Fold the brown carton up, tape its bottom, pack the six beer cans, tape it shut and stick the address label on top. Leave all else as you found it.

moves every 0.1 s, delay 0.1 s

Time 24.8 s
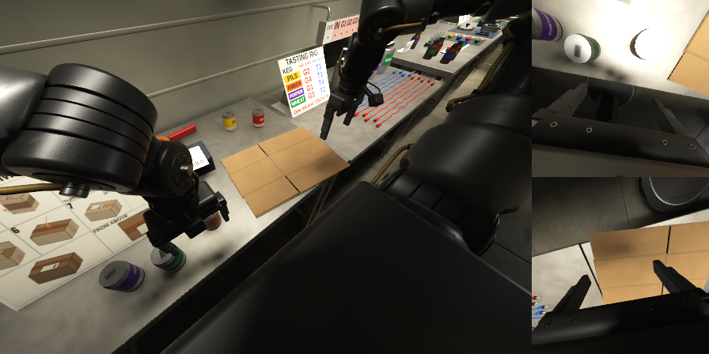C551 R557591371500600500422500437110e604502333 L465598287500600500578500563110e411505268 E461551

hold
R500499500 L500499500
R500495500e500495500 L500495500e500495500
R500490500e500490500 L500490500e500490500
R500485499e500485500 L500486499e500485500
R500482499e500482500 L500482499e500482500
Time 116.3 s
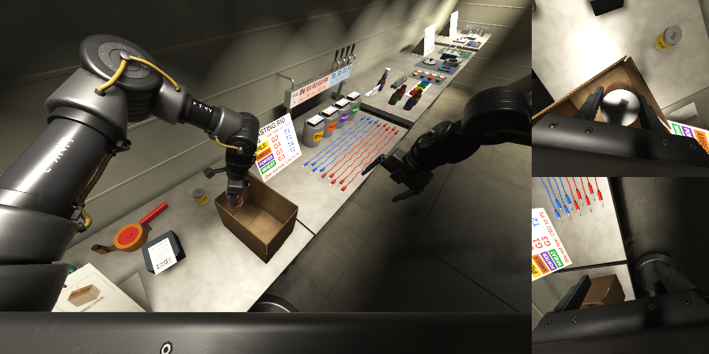C550 R593618337484597518566524428109e645534283 L469643342476597498492500600057e441535328 E500550

L500553500e503551504
L500552500e502552500
L500551499e503548497
L500547500e504547495
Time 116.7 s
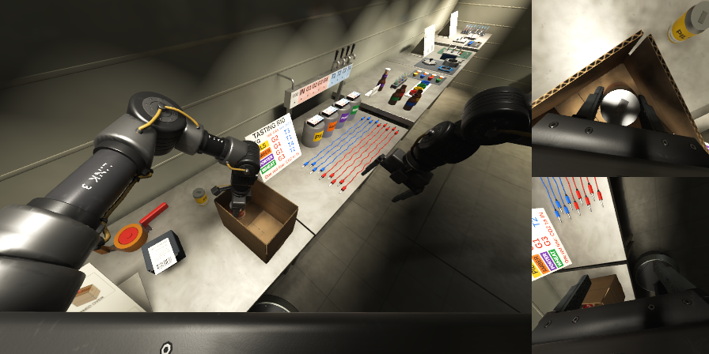C550 R593618337484597518566524428109e645534283 L469669342476597498492500600057e443563329 E500550

L500536499e500540494
L500523499e498529495
L499511500e498515497
L500506500500500500510
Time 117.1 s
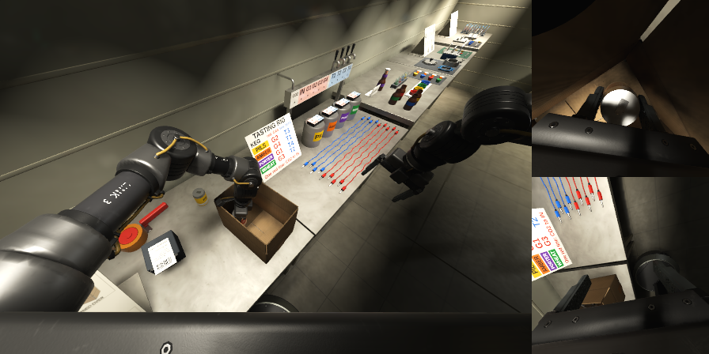C550 R593618337484597518566524428109e645534283 L469682342476597498492500600057e443574327 E500550

L500503500500500500507
hold
hold
L499497500
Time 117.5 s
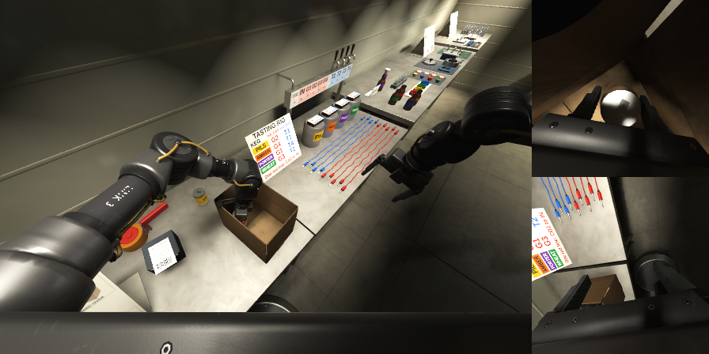C550 R593618337484597518566524428109e645534283 L469684342476597498492500600064e443577327 E500550

L500485500
L500470500
L500454500
L500444500
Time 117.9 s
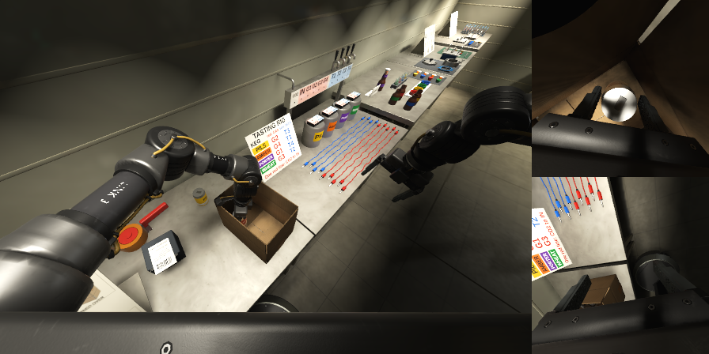C550 R593618337484597518566524428109e645534283 L469678342476597498492500600064e442572328 E500550

L500439500e493447505
L500440499e498441502
L499449499e500447499
L499460500499500500520e499461497
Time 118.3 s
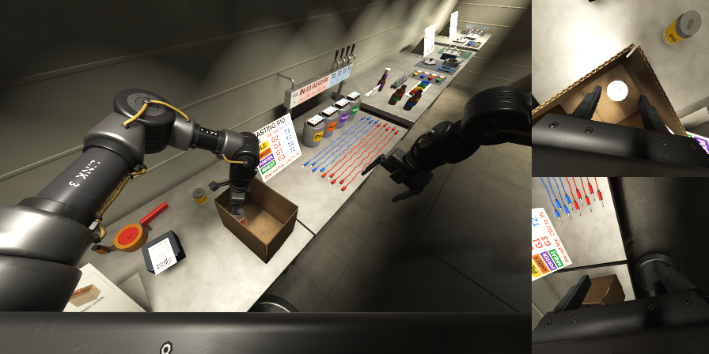C550 R593618337484597518566524428109e645534283 L469650342476597499493499600064e438546330 E500550

L497466502
L490471505498499501500
L475478515497500501500
L461489524497501501500
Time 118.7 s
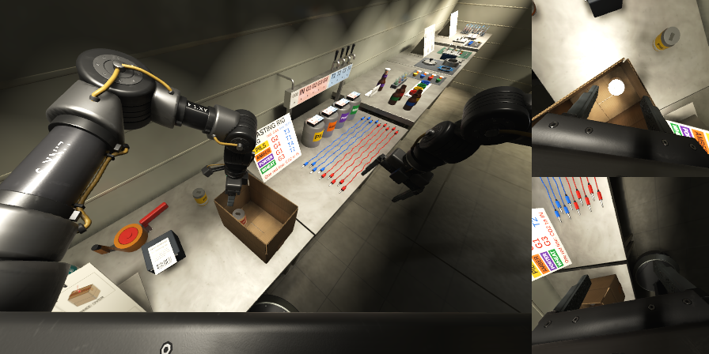C550 R593618337484597518566524428109e645534283 L466636344475597497492501600084e433535329 E500550

L451504529497502500500
L446516530498503500500
L445525530499505500500
L448529530501507500500
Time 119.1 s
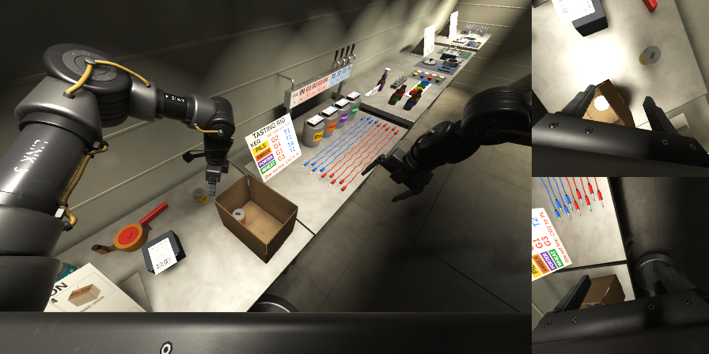C550 R593618337484597518566524428109e646534283 L445639356475597494496505600084e422539328 E500550

L450532530502509500500e476529499
L453536528503509499500e473539497
L461544524504509499500e477546496
L470548519504508500500e489544497
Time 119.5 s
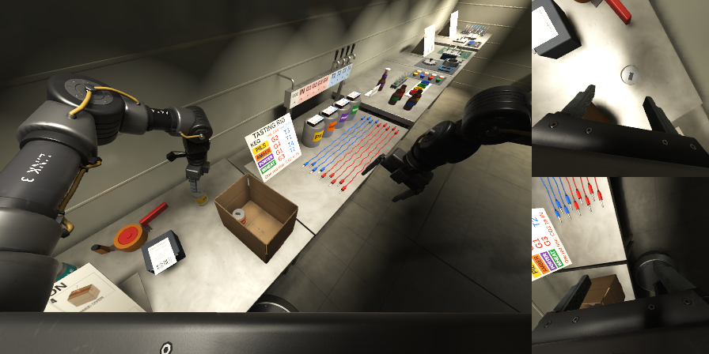C550 R593617337484597518566524428109e645534283 L426650367475597498507504600084e414548328 E500550

L482541511503505500500
L495529504
L501516502501501500500
L501509500
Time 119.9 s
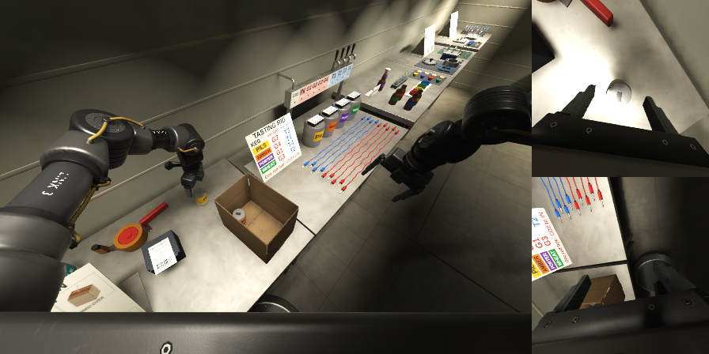C550 R593617337484597518566524428109e646534283 L418668372476597503514500599084e412563326 E500550

hold
L500502500
hold
hold
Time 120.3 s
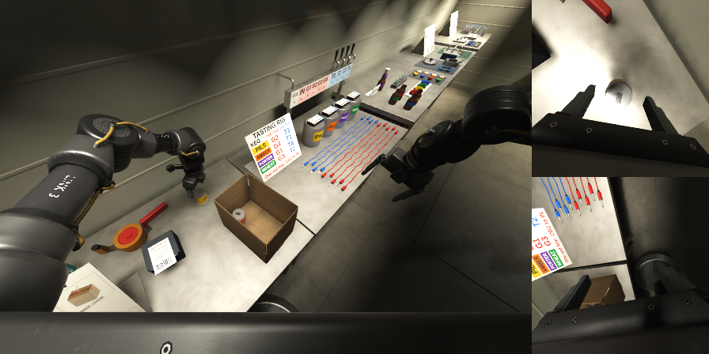C550 R593617337484597518566524428109e645534283 L418670372476597503515500599084e413565327 E500550

L500514500
L500529501500500500487
L500537500
L501532501501500500468
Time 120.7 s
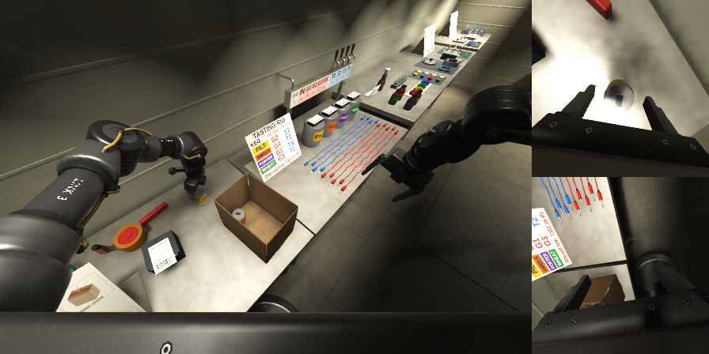C550 R593617337484597518566524428109e645534283 L417676373476597503514500599084e415570327 E500550

L500520500
hold
hold
L500500500
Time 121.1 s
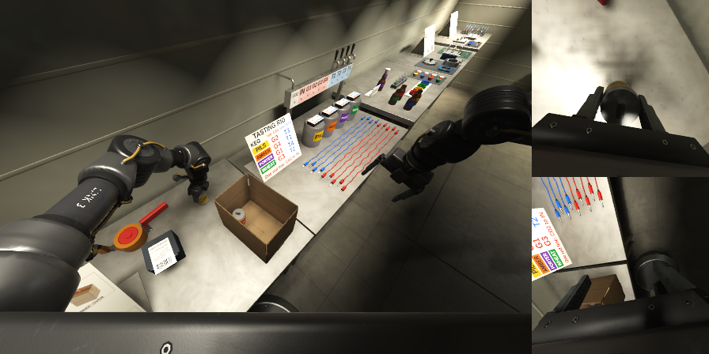C550 R593617337484597518566524428109e645534283 L418685373476597504514500599057e419578326 E500550

L500492500500500500494
L500482500
L500472499500499499500
L502466498501498498500
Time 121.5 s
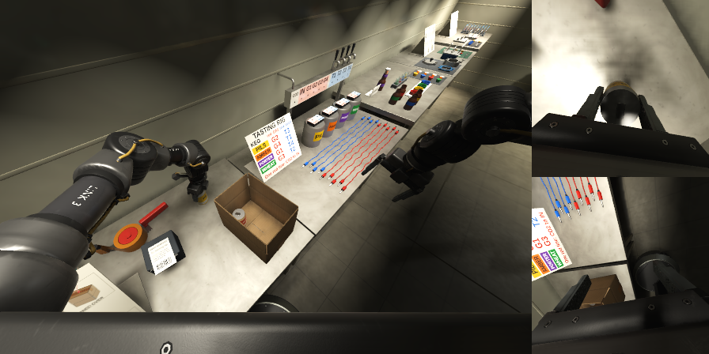C550 R593617337484597518566524428109e646534283 L418682372476597504514500599057e418575326 E500550

L506456496503494497500
L511446493504490495500
L517442489505486493500
L522442485506483492500
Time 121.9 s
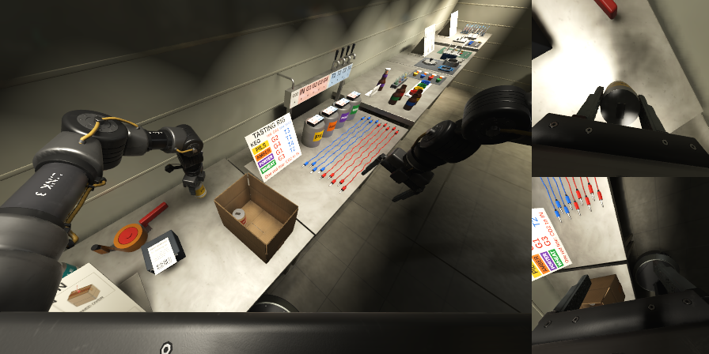C550 R593617337484597518566524428109e645534283 L421661370481598507503494600057e404556324 E500550

L528444481505481491500
L532448479504479491500
L538453477503476490500e492472494
L542458474502474490500e499470496
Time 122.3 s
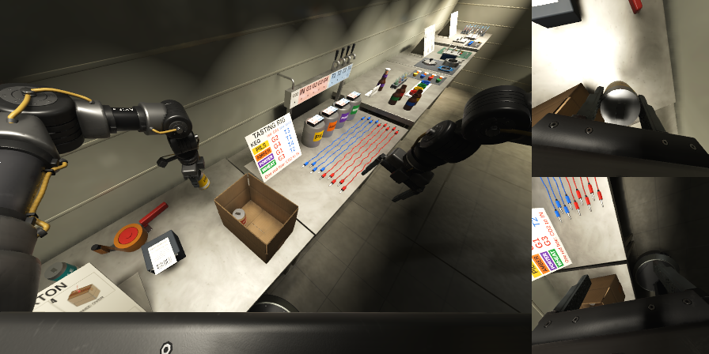C550 R593617337484597518566524428109e646534283 L432640364490599510478488597057e397546322 E500550

L546464471500472490500e510467499
L549469468498470490500e515472501
L551476466496470492500e522483505
L553481465494470493500e531483507
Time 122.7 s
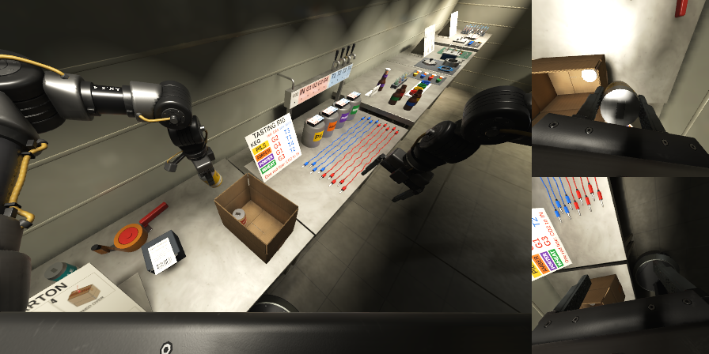C550 R593618337484597518566524428109e645534283 L450625352500600510440492579057e399533321 E500550

L554488464492470495500e538487509
L554493463490470497500e540495510
L554499461489470499500e544504511
L553503461488472501500
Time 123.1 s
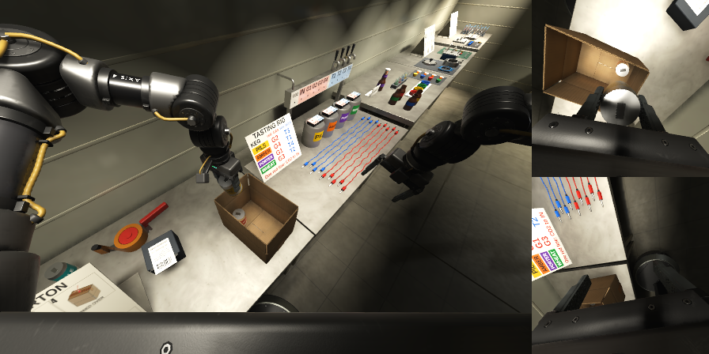C550 R593618337484597518566524428109e645534283 L473619337505600501411504546057e414529324 E500550

L550508461487473503500
L544511464487475505500e547513506
L531512473489481505500e537506502
L518510484492488503500e521506501
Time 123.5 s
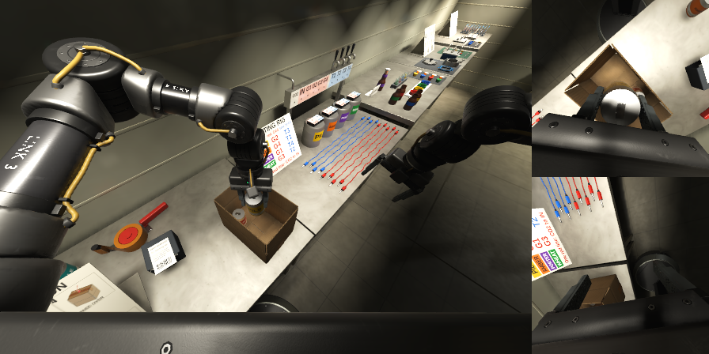C550 R593617337484597518566524428109e645534283 L496623319503598482400503503057e437534328 E500550

L509507491496493502500e511506501
L503504496498496501500e505505501
L501501498e503502500
L500500499e500501500
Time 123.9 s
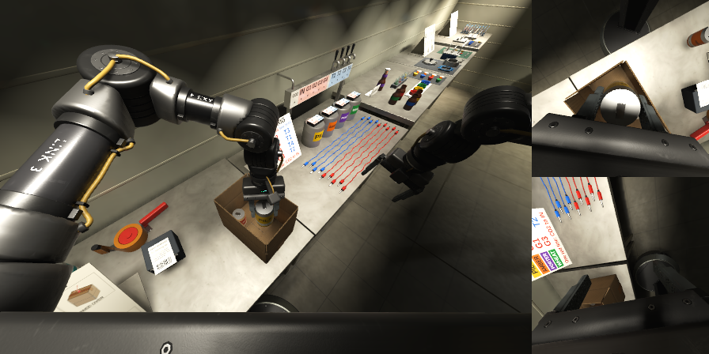C550 R593618337484597518566524428109e645534283 L500626315502597476400500493057e441536329 E500550

hold
hold
L500513500
L499528501
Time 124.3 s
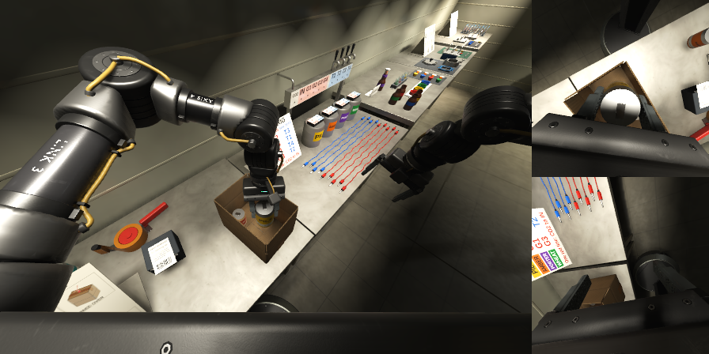C550 R593618337484597518566524428109e645534283 L500626315502597476400500493057e441538329 E500550

L499541501
L500548501
L500553500
L500553500e509535499
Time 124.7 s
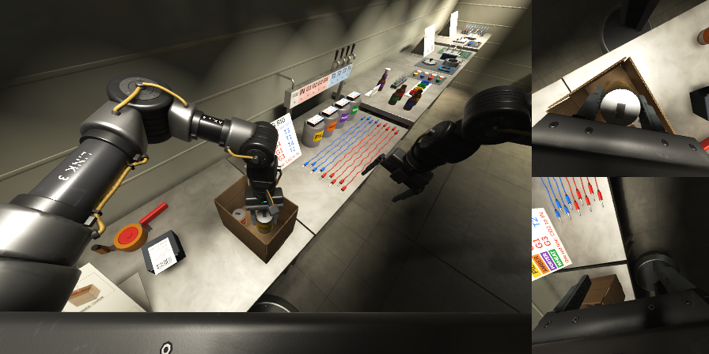C550 R593617337484597518566524428109e645534283 L500645315502597476400500493057e444553330 E500550

L500552499
L500553500
L500552500
L499548500
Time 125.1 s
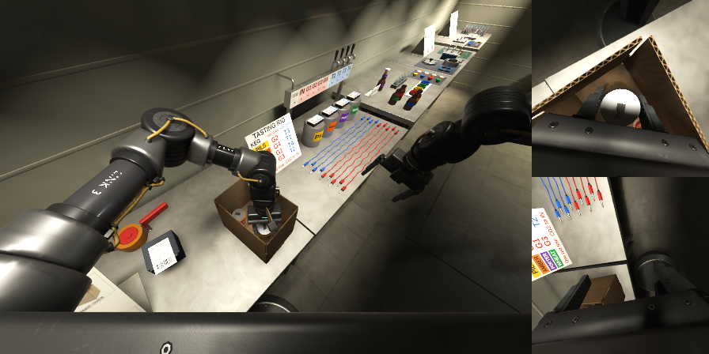C550 R593618337484597518566524428109e645534283 L500669316502597476400500493057e448569328 E500550

L500535500
L500521500
L500511500
L499507499500499500510
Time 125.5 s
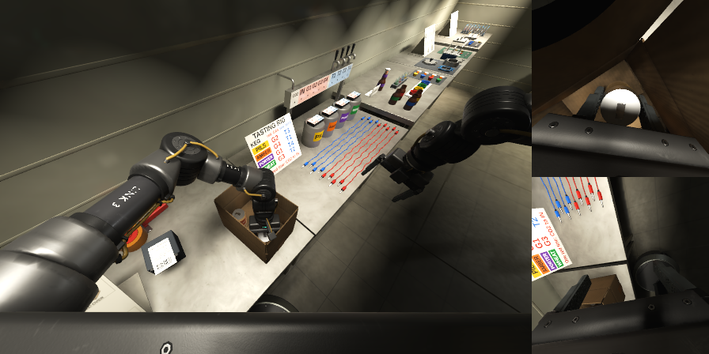C550 R593618337484597518566524428109e645534283 L500682315502597476400500493057e450577326 E500550

L500502500500499500507
L499502500500500500500
hold
L500497500
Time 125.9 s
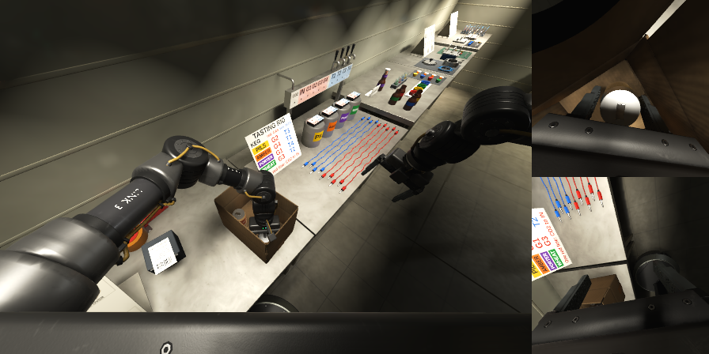C550 R593618337484597518566524428109e645534283 L500684316502597476400500492067e450579326 E500550

L500485500
L500472500
L500457499e493467508
L500447499e491458508
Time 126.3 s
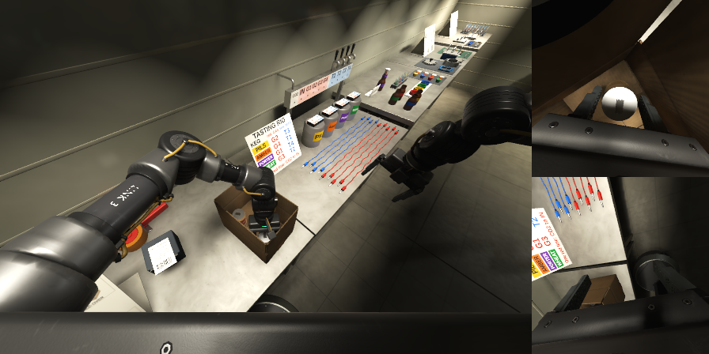C550 R593618337484597518566524428109e645534283 L500676316502597476400500492064e448570328 E500550

L500441500
L500441500
L500449500
L499459499499500501520
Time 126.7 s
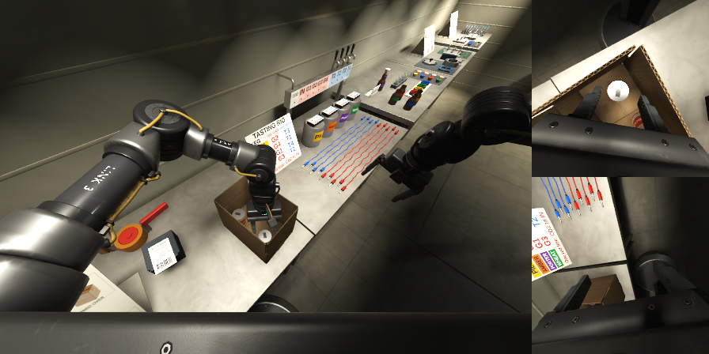C550 R593618337484597518566524428109e645534283 L500654316502597477400501492064e444557330 E500550

L496467498
L490472497
L474477492499498499500
L457482485499494498500
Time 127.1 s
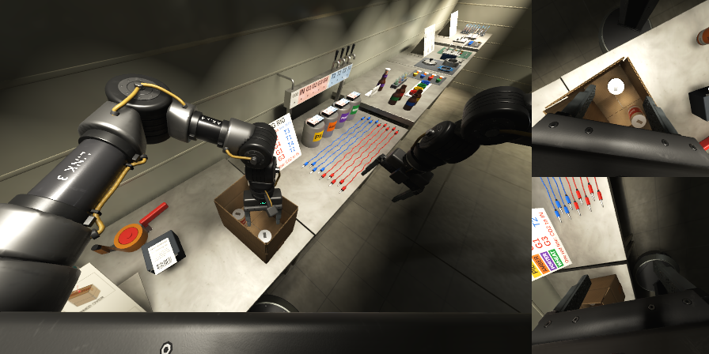C550 R593618337484597518566524428109e645534283 L498639315502597476400500492084e440546330 E500550

L446493480499492498500e438497495
L442506477498490498500e435505491
L444516475498489498500
L448522475498488499500
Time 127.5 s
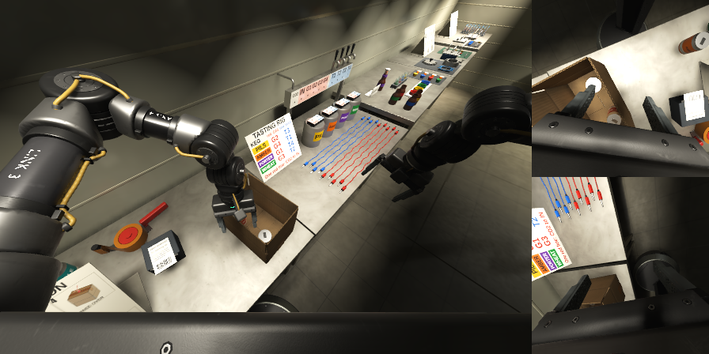C550 R593617337484597518566524428109e646534283 L474636306508597475402503479084e409546326 E500550

L450528475498487500500
L452532475499486500500
L452534476500485501500
L450534477500483502500e450525465
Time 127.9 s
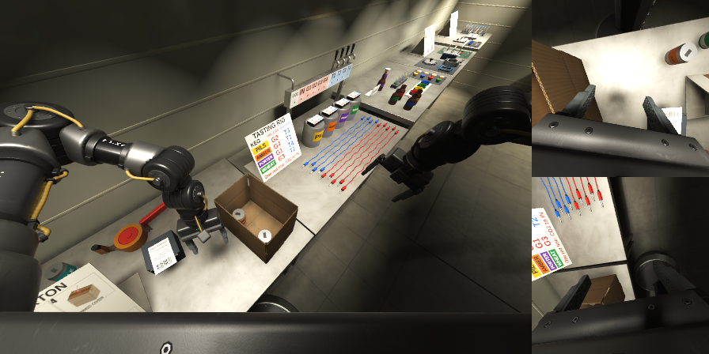C550 R593618337484597518566524428109e645534283 L455647296513596476407503463084e390556319 E500550

L451533480500482502500e452521460
L455531484501483502500
L466526489501487503500
L480518495501492502500
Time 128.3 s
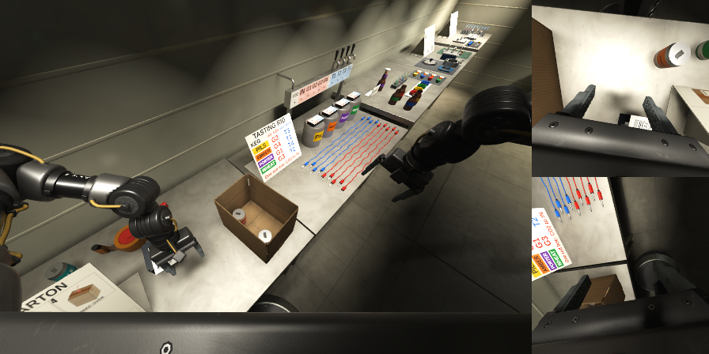C550 R593617337484597518566524428109e646534283 L433663287517597480421501438084e367567299 E500550

L491510499501496501500
L495506500500498501500
L498503500500499501500
hold
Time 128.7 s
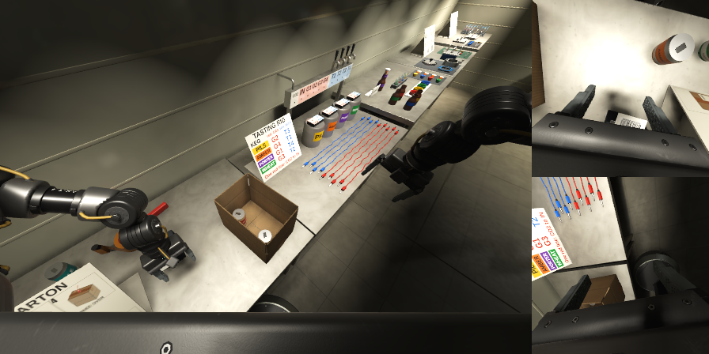C550 R593618337484597518566524428109e645534283 L428667286516597482425500434084e364569296 E500550

hold
B496500500
B486500500
B471500501
